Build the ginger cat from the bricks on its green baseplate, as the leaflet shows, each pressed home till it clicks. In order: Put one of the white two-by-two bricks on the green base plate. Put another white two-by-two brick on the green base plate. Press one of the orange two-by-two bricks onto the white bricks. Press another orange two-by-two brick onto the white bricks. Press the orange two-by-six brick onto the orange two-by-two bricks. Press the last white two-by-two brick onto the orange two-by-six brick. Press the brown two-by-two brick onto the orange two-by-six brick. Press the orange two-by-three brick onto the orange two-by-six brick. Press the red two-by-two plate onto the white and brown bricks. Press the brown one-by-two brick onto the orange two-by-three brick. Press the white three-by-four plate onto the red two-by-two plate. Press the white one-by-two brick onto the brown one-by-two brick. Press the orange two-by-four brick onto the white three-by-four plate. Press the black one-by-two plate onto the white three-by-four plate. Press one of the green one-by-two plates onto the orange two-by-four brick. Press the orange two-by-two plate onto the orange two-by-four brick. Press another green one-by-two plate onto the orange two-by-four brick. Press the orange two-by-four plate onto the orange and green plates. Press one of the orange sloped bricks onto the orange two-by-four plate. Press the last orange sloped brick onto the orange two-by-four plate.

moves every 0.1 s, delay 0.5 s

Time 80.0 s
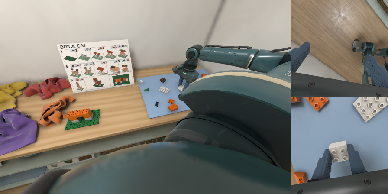C546 R556600370500600500446500584031e605533315 L363561205500600500571500570110e403520143 E456546

R447496483500503500500
R447496483500503501500
R446497482500504501500
R446497482499504500500
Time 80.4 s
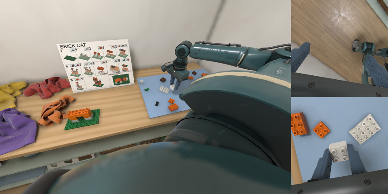C546 R538595364500600500450500587031e601535321 L363561205500600500571500570110e403520143 E456546

R446496482499503500500e455506531
R447496483500503500500e453504527
R447496483501503501500e448501524
R446497482500503501500e447502520
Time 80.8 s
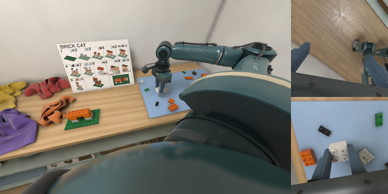C546 R516594356500600500454500589031e590538334 L363561205500600500571500570110e403520143 E456546

R446496482500504501500
R447496482500504500500
R448496483500503500500
R447496483500503501500
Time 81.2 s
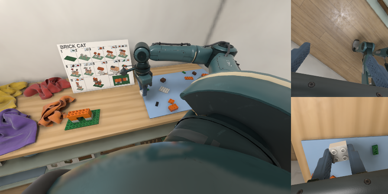C546 R493592348501600500458500591031e571541347 L363561205500600500571500570110e403520143 E456546

R446496482500503501500
R447497482500503501500
R448498483500503501500
R447499483500503501500
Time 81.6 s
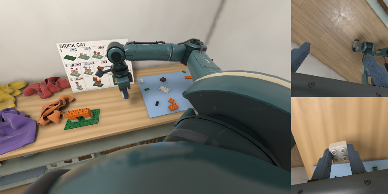C546 R471590340501600500463500593031e547540354 L363560205500600500571500570110e403519143 E456546

R447499482500503500500e447495481
R446499482501504500500
R447500483501504501500
R450503484500503501500
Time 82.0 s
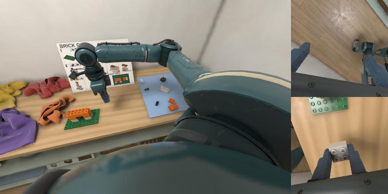C546 R448588333500600500468500595031e523541353 L363560205500600500571500570110e403520143 E456546

R455505486500502501500
R469511490
R485516496501501501500
R495512500
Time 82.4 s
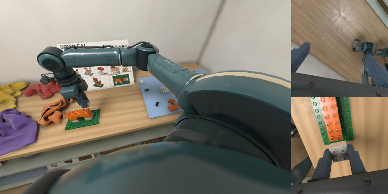C546 R425589325501600500473500596031e500541345 L363561205500600500571500570110e403520143 E456546

hold
R500501501
hold
hold
